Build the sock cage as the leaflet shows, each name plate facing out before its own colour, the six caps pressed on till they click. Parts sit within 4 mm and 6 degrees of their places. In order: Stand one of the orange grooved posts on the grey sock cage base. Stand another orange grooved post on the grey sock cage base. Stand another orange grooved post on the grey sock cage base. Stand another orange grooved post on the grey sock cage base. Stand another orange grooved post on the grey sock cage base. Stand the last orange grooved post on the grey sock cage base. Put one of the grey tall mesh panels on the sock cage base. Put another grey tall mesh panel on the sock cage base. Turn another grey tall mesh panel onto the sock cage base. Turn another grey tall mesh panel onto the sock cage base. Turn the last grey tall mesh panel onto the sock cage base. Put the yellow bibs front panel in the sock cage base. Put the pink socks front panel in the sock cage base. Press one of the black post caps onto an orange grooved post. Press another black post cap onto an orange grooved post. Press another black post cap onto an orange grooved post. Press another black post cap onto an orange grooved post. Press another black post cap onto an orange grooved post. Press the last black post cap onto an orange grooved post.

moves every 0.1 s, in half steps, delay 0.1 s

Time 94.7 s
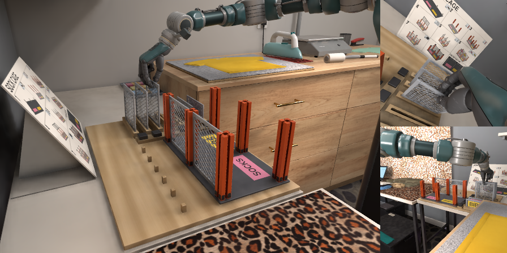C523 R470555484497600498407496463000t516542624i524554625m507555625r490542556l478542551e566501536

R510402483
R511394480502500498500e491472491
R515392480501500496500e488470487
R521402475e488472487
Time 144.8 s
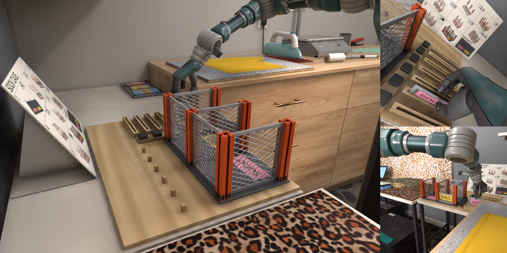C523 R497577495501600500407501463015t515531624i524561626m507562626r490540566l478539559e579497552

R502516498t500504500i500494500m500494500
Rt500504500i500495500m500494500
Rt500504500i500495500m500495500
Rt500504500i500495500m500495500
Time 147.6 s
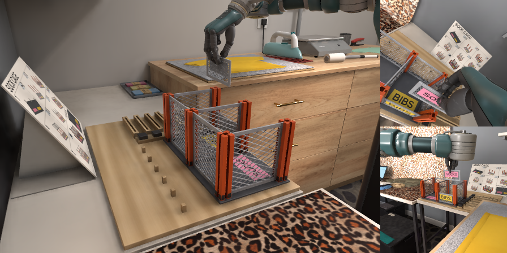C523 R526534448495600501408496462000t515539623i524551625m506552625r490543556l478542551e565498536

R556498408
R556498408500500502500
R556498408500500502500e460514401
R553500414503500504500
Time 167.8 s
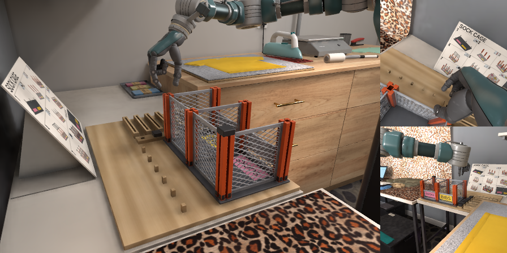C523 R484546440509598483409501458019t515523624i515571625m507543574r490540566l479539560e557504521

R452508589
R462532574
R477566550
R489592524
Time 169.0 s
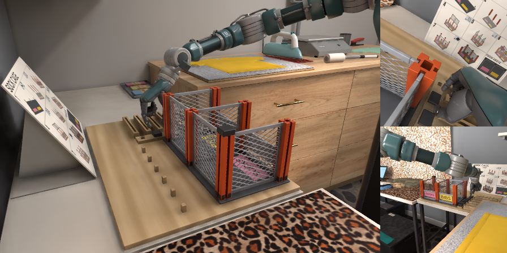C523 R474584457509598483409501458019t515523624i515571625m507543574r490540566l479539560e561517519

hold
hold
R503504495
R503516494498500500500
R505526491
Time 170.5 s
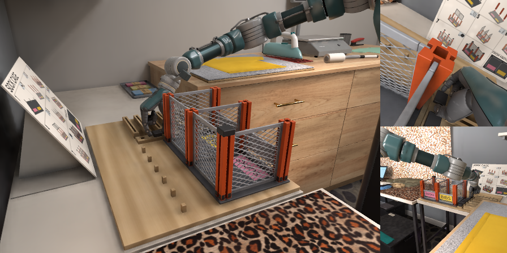C523 R475591455509598481409500458015t515526625i515568625m507543574r490540566l479539560e561521516

Rt500505500i500498500
Rt501508498i501492498
Rt502521493i503480493m500500497r500500497l500500497
Rt503531487i505469487
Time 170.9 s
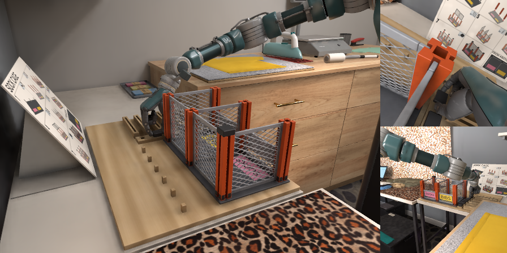C523 R475591455509598482409500458011t515528624i515566625m507543573r490540565l479539559e560521516

Rt503532486i505469486m500500497r500500497l501500497
Rt502528489i504472489m500500497r500500497l501501498
R504494499t502519494i502479493m500500497l501501498
R504480499t502513496i499485495m500500497r500500497l500500498
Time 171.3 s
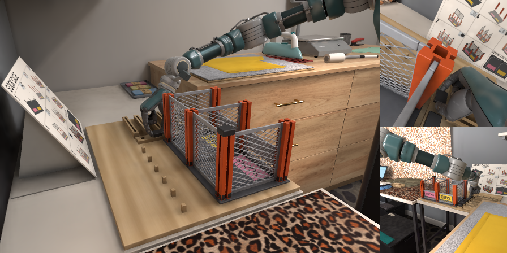C523 R475591455509598482409500458010t513530624i520566625m507543569r490540561l479540555e561521516

R504458497t505514496m500500497r500500497l500500498
R502430502i500485496m500500497l500500498
R501408504t503515496m500500497r499501497l500501498e495462523
R501394504t501515496m500500497l500501498e495456523
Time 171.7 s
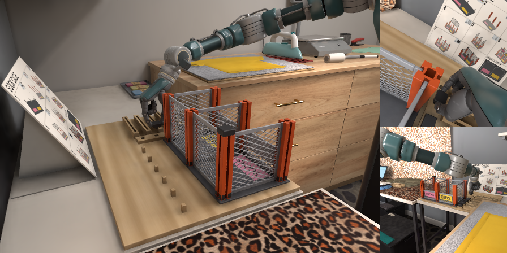C523 R474577455509598481409500458011t516529624i515566625m507543565r490540558l479540553e560515520

R502390502e497456521
R504388501m500501499r500501499l500501499
R507394495
R522410471
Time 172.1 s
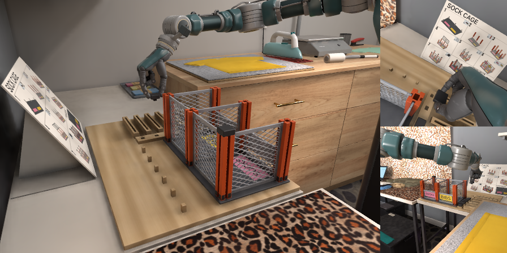C523 R475554456509598481409500458012t516528624i515566625m507544563r490542556l478542551e560506525

R540432442t500515496m500501499r500502499
R552462422
R558488411t501519494i503482494
R562498407t501516495i503484495e488502471
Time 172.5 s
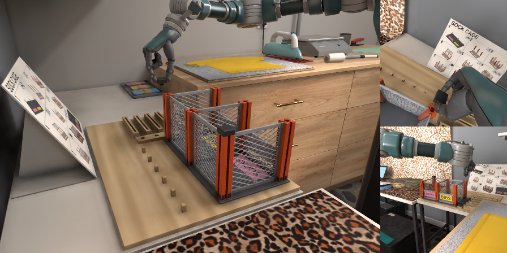C523 R485545440509598481409500458012t515529624i515566625m507545562r490543556l478542551e558504522

R562498407t501519494i503482494
R562498407t501516495i503485495
R560502411t501515496i502485496
R552508424
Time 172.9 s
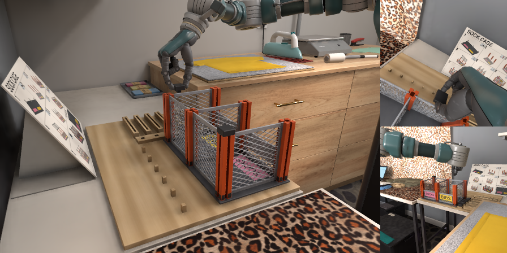C523 R498545420509598481409500458012t515529624i516566625m507545562r490543556l478542551e555506513

R540514442
R527524464
R516526482
R507516493
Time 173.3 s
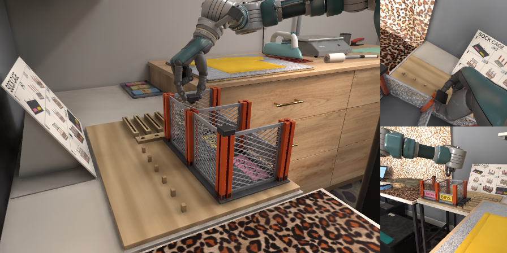C523 R504549411509598481409500458012t515529624i515566625m507545562r490543556l478542551e554509508

Re498494500
R502500500
hold
Rt501518494i503482494
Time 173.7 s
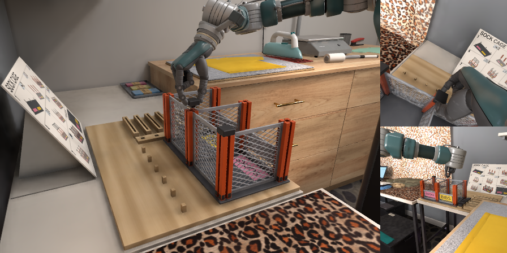C523 R504550411509598481409500458012t515529624i515566625m507545562r490543556l478542551e554508508

Rt501521493i503479493
Ri504478492
Rt502522493
hold
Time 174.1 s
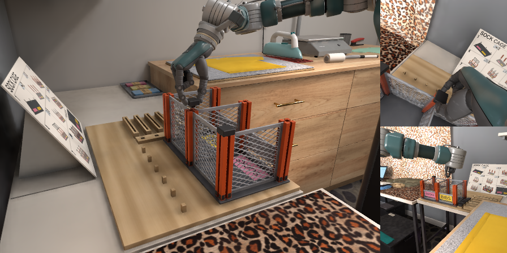C523 R504550411509598481409500458012t515529624i516566625m507545562r490543556l478542551e554508508

hold
hold
R500502498503504504500
R500506498505506505500
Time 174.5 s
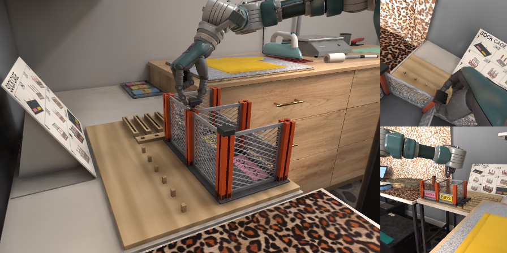C523 R503551411508598482409500459012t515529624i516566625m507545562r490543556l478542551e554508508

R502508498505504503500
R502510498
R502510500
R502510500
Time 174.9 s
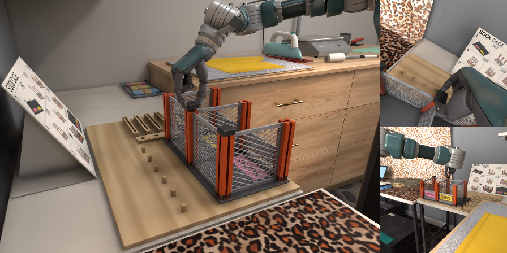C523 R503553411506598484408499461012t515529624i516566625m507545562r490543556l478542551e554509507

R502510500
R504510499
R504514499t504527490i503474490
R504518499t504531487i504470487
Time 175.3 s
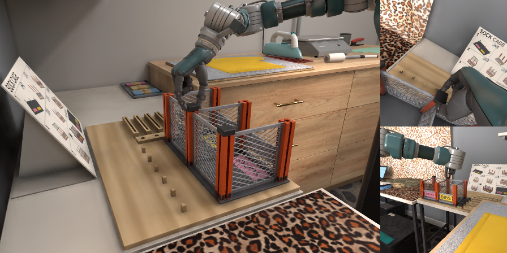C523 R503554411506598483408499461011t515529624i516565625m507545562r490543556l478542551e554510507

R504522499t505535484i506466484
R502526500t505539481i507463481
R502530500t505542478i508459477
R504534501t506544476i509458476
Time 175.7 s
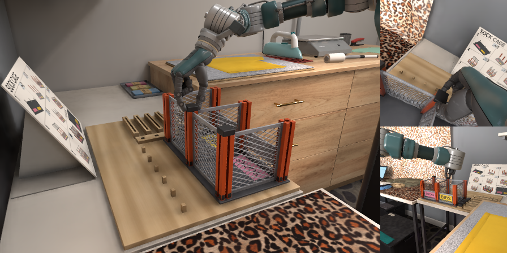C523 R502554411505598482408498461010t516530624i516566625m507545562r490543556l478542551e554510506

R500500498500500500500
hold
hold
hold
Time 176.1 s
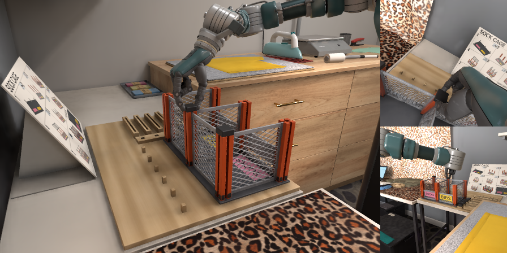C523 R502554411506598482408498460010t516531623i515567625m507545562r490543556l478542551e554510506

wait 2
R504500501t504539481i508460480
R505496503t501519494i503480494
R505494503t500499500i500499500
R504492501i500501500
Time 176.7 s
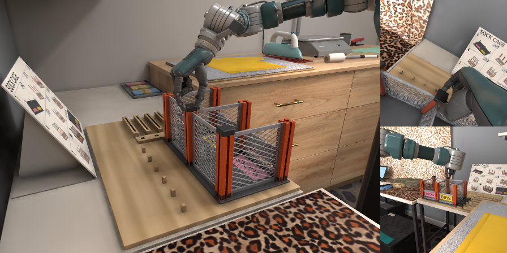C523 R502554411506598482408498460011t516530624i515567625m507545562r490543556l478542551e554510507

R504480501t500499500i500502500
R501468508t500499500i500502500
R492464533t500498500i500502500
R482468561t500496500m500499502r500499502l500499501
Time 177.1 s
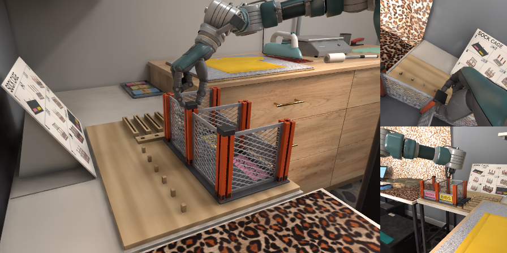C523 R502550413505598482408498460015t516528624i515570625m507545562r490543556l478542551e554508510

R475478582500498498500t500495500m500499507r500498504l501498503
R472492591i501499500m500498507r500497505l501497504e521482562
R470498593m500499507r500499506l501499505e522482560
R470498593500498500500i500499500m499500505
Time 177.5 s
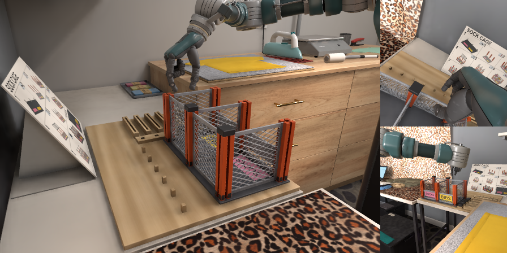C523 R496546431506598482408499460019t515523624i515571625m507543569r490540560l479539555e558504523

R470500593500498498500m499501504r500500503l500500503
R470500593m500500502r500500502
R470512591m500500501r500500502l500500502
R473526582498498500500m500500501r500500502
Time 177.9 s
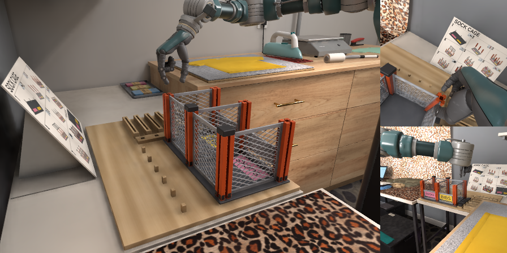C523 R489546451507598482409499459019t515523624i515571625m506543573r490541564l479539558e564502533

R484556557
R492582531
R499596508
R504598499e496524486
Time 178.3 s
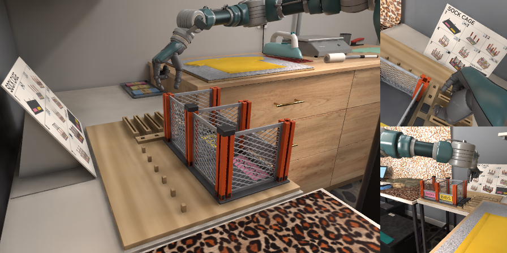C523 R485561463508598481409499458019t515523624i515571625m506543574r490541566l479539559e566506535

R504594497e496528482
R504586497e495534478
R506566497
R504542497
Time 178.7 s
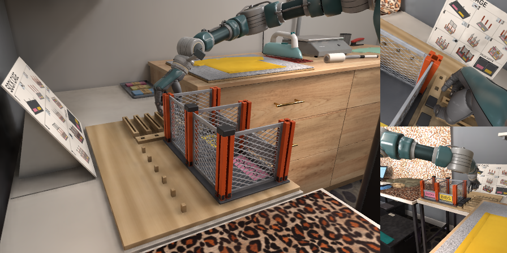C523 R485581462508598481409500458019t515523624i515571625m506543574r490541566l479539559e565512532

R502518500
hold
hold
hold
hold
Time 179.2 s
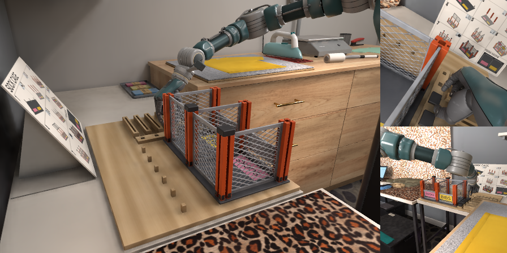C523 R485585462508598481409499458019t515523624i515571625m506543574r490541566l479539559e565513531

R503510495
R505522491
R505528489500500498500
R505524491
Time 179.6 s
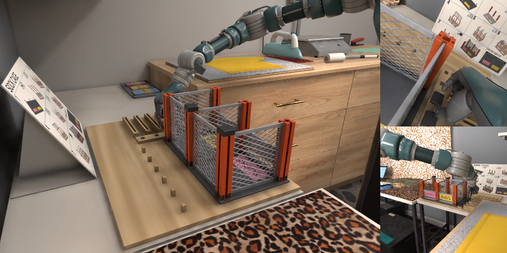C523 R485589461508598481409500458019t515523624i515571625m506543574r490541566l479539559e565515529

R505514493
hold
Rt499500501
Rt499499501
hold
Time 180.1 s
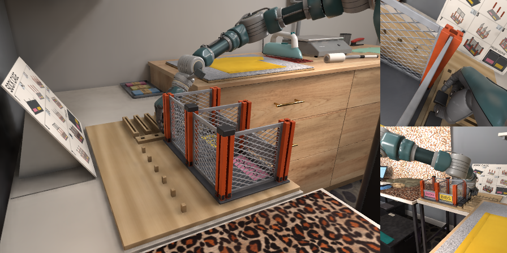C523 R485591460509598481409500458018t515524624i515571625m506543574r490541566l479539559e565516528

hold
Rt500501500i500499500
Rt500505500i500496500
hold
Rt500505500i500496500
Rt500503499
Rt501515496i502485496m500500498r500500498l500500499
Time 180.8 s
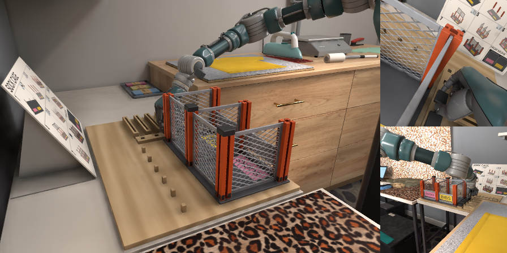C523 R486591460509598481409500458013t515528625i515568626m506543574r490541566l479539559e565516528

Rt503527490i505473490m500500497r500500497l501500497
Rt504532487i506468486m500500497
Rm500500497r500500497l501501497
Ri503468486m500500497r500500497
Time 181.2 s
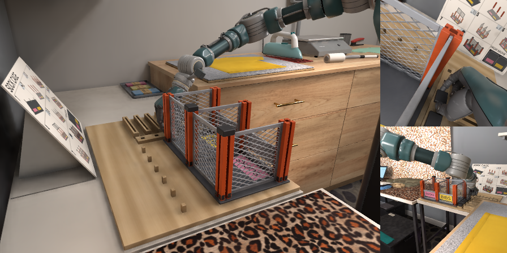C523 R485591460509598481409500458010t514530624i515566625m506543571r490540563l479540557e565516528

Rt504532487i506469487m500500497l500500498
R502486500m500500497r500500497l500500498
R502470500
R502444500m500500497r500501497l500501498
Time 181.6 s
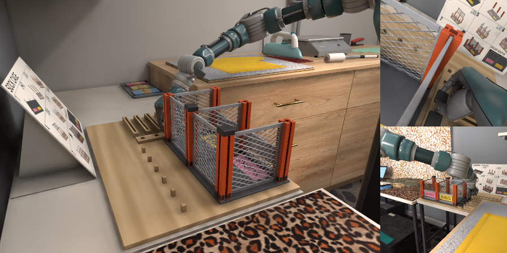C523 R485589460509598481409500458010t515530624i515566625m506543567r490540560l479540554e565515529

R502422502
R502406502
R502400502m500501498r499501498l500501498
R502396502e498460514
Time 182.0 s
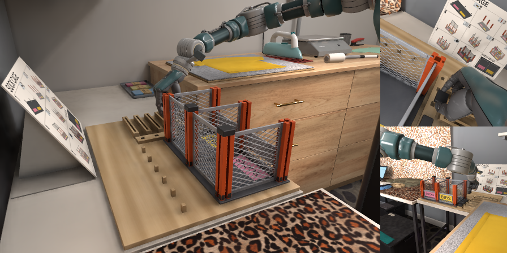C523 R485572460508598481409500458010t515530624i515566625m506543565r491541557l479541552e565508534

R502396502
R502400488
R506410469
R507446447
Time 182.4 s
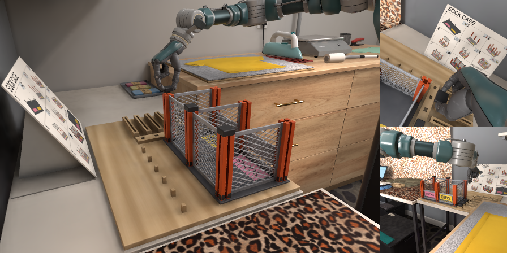C523 R485550459508598481409500458010t515530624i515566625m506544563r490542556l478542551e564502534

R507488434
R507518447
R506526471
R505520491
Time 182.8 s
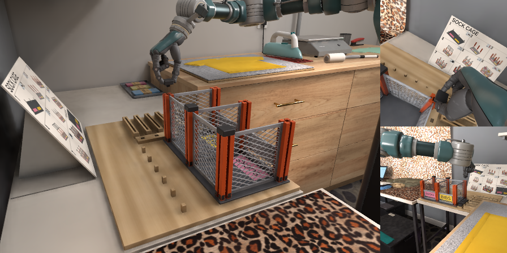C523 R486548448509598481409500458010t515530624i515566625m506544563r490542556l478542551e561504528

hold
hold
hold
hold
R504500499502498502500
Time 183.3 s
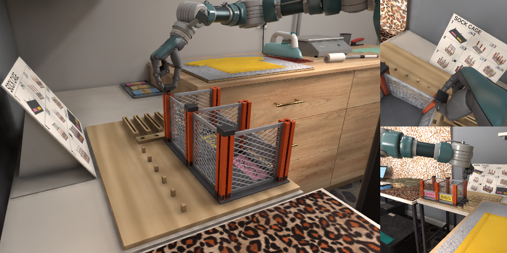C523 R486550447509598481409500458010t515530624i515566625m506544563r490542556l478542551e561504528

R504504497504496501500
R504506497
R504508499
R504510501
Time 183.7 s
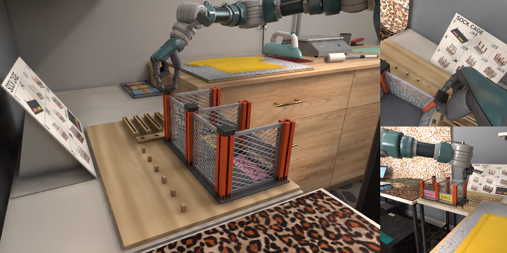C523 R486552447508598483410500457010t515530624i515566625m506544563r490542556l478542551e561505528

R502510500
R502510500
R502510500
R504510499
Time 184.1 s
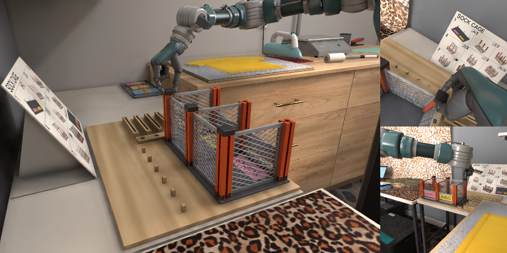C523 R486554447508598483410500457010t515530624i515566625m506544563r490542556l478542551e561505527

R504516499
R504520499
R504524499
R504526499
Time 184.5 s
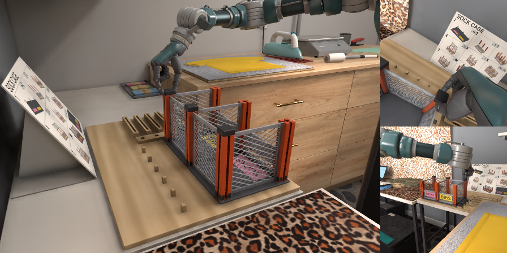C523 R486554447507598482410499457010t515530624i515566625m506544563r490542556l478542551e561506527

R504532501
R506536501
R500500498500500500500
hold
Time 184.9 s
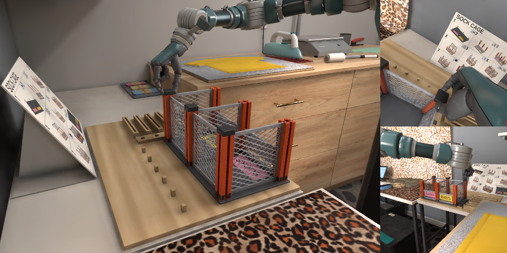C523 R486554447507598482410499457010t515530624i515566625m506544563r490542556l478542551e561506527

hold
hold
hold
hold
R504500501t502526490i504475491m500501500r500501500
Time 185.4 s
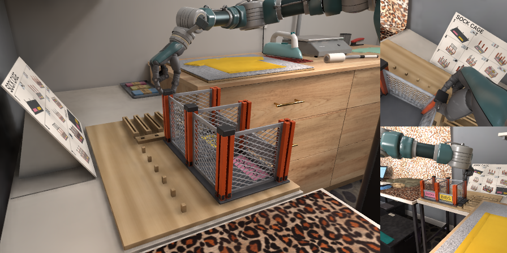C523 R485554447507598481410499457010t516530624i515566625m506544563r490542556l478542551e561506527

R504496501t501510497i502490497
Rt500499500i500501500m500499500r500499500
R504492499t500499500i500501500m500499500r500499500
R504480501t500498500i500501500
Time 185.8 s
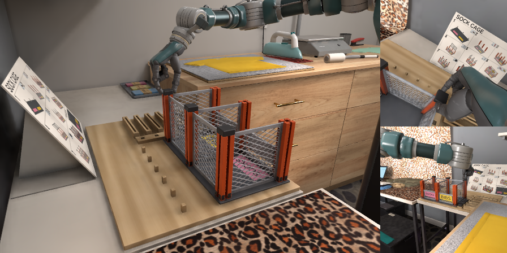C523 R486554447507598482410499457013t515528624i515569625m506544563r490542556l478542551e561506528

R507466507t500498500i500501500
R519462532t500497500i500503500
R532468558500502500500t500496500i500502500m500500504r500499502l500499503
R541492577500502498500i501500500m500500506r500499506
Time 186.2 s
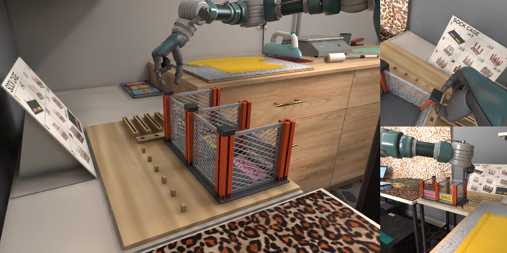C523 R489547454507598482410498457017t515525624i515571625m506544564r490541556l478542551e565502535

R541518577i500499500m500499507r500500505l501498506
R532554556500500498500m500500506r500500503
R520582530m500500505r500500502l500500503
R509598509m500500502r500500502l500500502
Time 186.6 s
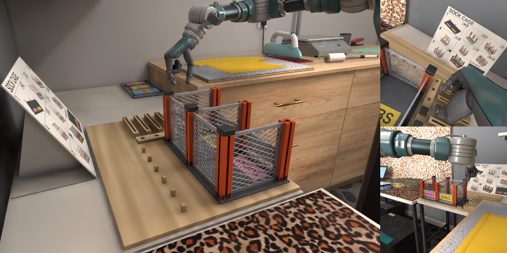C523 R495557467508598481409499458019t515523624i515570625m506543572r490541562l479540557e572501544

R504600499m500500502r500500502l500500502
R504598497r500500502l501499502e492526483
R506590497r500500502
R504566499r500500502
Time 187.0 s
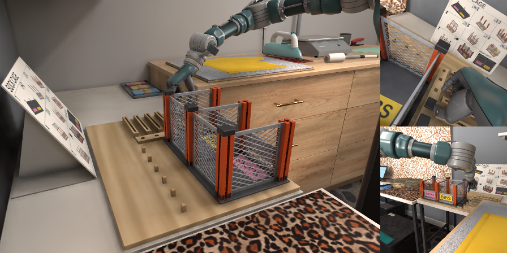C523 R496579466508598481409500457018t515523624i515570625m507543574r490541565l479539559e571507541

R504542499
R504518499
R504504497
hold
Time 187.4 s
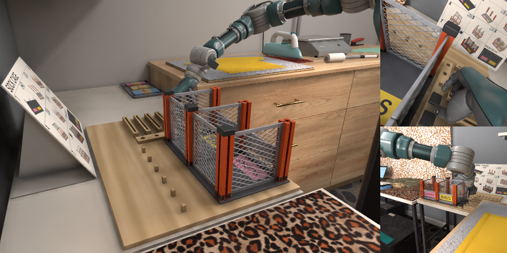C523 R496585466508598481409500458018t515523624i515570625m507543574r490541566l479539560e570509540

hold
R503510495
R505522493
R505526491502502500500
R503524494
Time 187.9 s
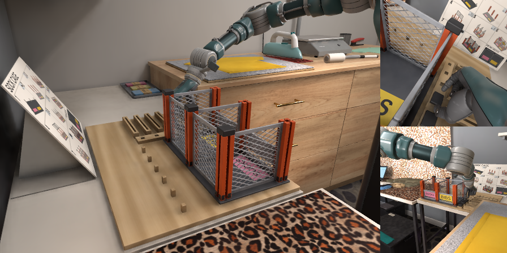C523 R496588466508598482409500458018t515523624i515570625m507543574r490541566l479539560e570511538

R503514494500500500500
R504504497
hold
hold
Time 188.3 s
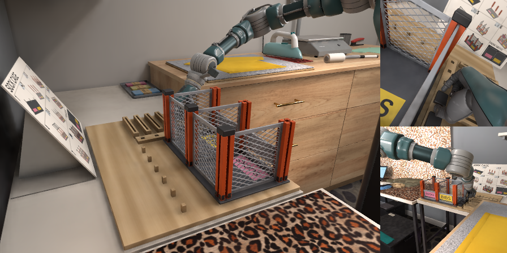C523 R496591465508598482409500458018t515524624i515570625m507543574r490541566l479539560e570512537

Rt500502500i500498500
Rt500504500i500495500
hold
Rt499504500i500495500
Rt500504499i501495499
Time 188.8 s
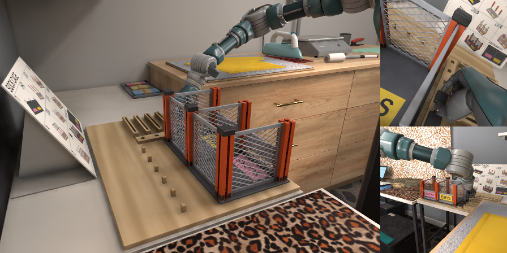C523 R496591465508598482409500458014t515527624i515567626m507543574r490541566l479539560e570512537

Rt501517495i503483494m500501498r500500498l500500498
Rt503529489i505472488m500500497r500500497l500500497
Rt503532487i505469486m500500497l501500497
Rt504532487m500500497r500500497l501501497
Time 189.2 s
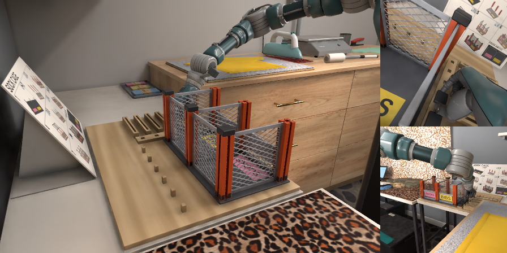C523 R496591465508598482409500458011t515529624i516565625m507543571r490540563l479539557e570512537

Rm500500497r500500497
R502494500m500500497l500500498
R502482500m500500497r500500497l500500498
R502464500
